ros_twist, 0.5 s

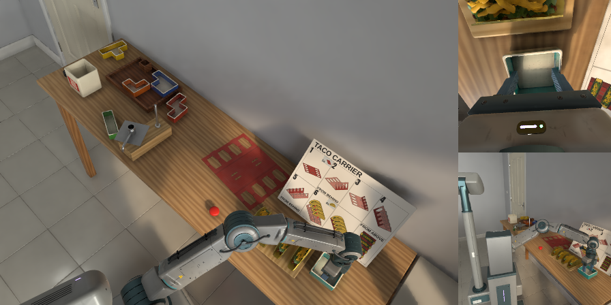R -201 -592 24, 1 0 -100, 25 -97 0, 70. Base. Camera -304 38 1300, 46 -40 -80, -58 -81 7

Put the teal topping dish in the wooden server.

twist: {linear: {x: 0.000, y: 0.001, z: 0.122}, angular: {x: 0.00, y: 0.00, z: 0.00}}
gripper: {position: 0.076}
cmd_vel: {linear: {x: 0.000, y: 0.000}, angular: {z: 0.000}}
